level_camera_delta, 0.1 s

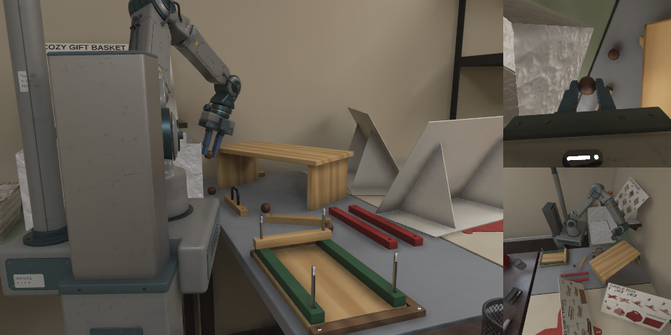R -140 202 1248, -28 94 -21, 69 35 63, 27. Base. Camera 350, 0 20 98, 100 2 0

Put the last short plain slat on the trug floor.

R529512453498516495490 B500500500
